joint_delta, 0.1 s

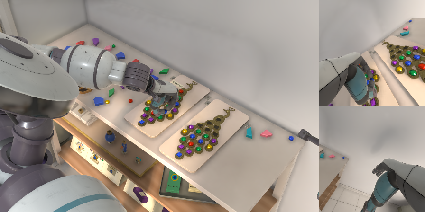R joints -22 112 44 113 73 -52 51, 719 -381 264, 0 0 -100, 100 0 0, 119, tips 21 -14 152, 30 130 154, 6 130 155. L joints 80 61 -69 119 36 -71 66, 678 262 49, -1 0 -100, -100 -8 1, 3, tips 24 -40 133, 27 -71 136, 9 -55 79. Torso joints 446. Base. Camera 2 -543 1083, 45 56 -69, 77 -64 -1

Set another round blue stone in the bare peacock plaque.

R501499500500501500499500 L523428489461483460522497t501494497i501505497m500500500 B500500500
